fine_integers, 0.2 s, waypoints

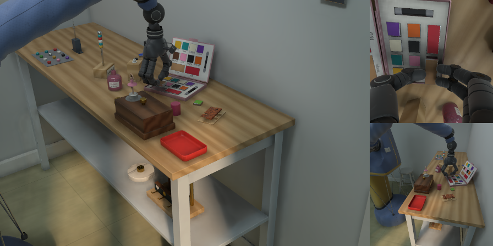R 804 -120 36, 0 1 -100, -93 -36 0, 20, tips 0 -23 159, 15 20 161, -15 20 160. Base. Camera 12 -1457 717, 49 72 -49, 82 -58 -3
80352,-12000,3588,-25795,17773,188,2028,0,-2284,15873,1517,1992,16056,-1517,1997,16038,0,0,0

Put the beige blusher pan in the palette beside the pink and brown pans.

80291,-12135,3298,-25801,17802,167,548,0,-1856,15644,1517,1605,15893,-1517,1656,15894,3,4,-3
